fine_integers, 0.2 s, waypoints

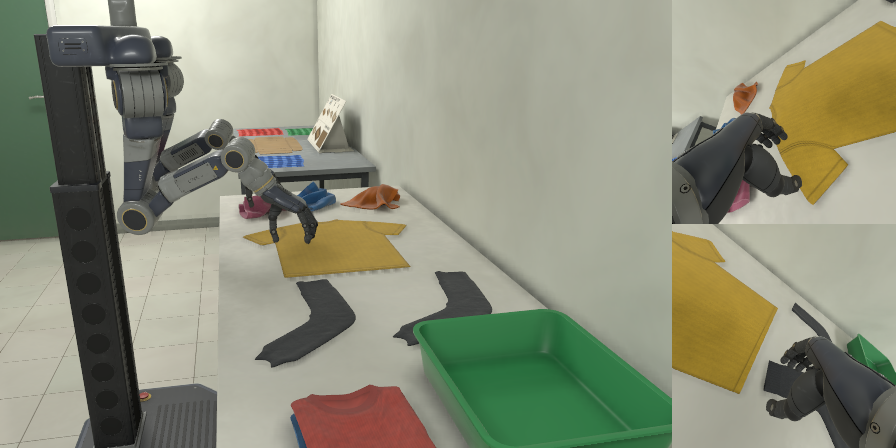R 397 -229 920, 0 0 -100, 100 -10 0, 60, tips 15 10 125, 21 84 126, 4 84 125, -12 85 122, -28 87 109. L 350 119 917, 0 0 -100, -96 -26 0, 60, tips 15 -10 125, 21 -84 126, 4 -85 125, -12 -85 122, -27 -83 111. Base. Camera 276 -1543 1377, 16 94 -31, 98 -18 -1
39726,-22858,92026,-23266,-21082,31,5979,1526,964,12455,2096,8444,12568,410,8442,12539,-1238,8502,12169,-2789,8721,10942,35041,11927,91663,-24944,19043,-40,5972,1532,-952,12457,2092,-8390,12573,415,-8459,12541,-1243,-8548,12162,-2691,-8331,11077,0,0,0

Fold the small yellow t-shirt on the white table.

40467,-20202,90574,-22796,-21581,46,5986,1538,931,12455,2093,8463,12568,407,8423,12536,-1241,8483,12168,-2790,8725,10941,34212,12095,90314,-25115,18829,-27,5969,1546,-923,12458,2095,-8389,12572,412,-8416,12538,-1248,-8615,12163,-2735,-8713,10976,-5,9,0
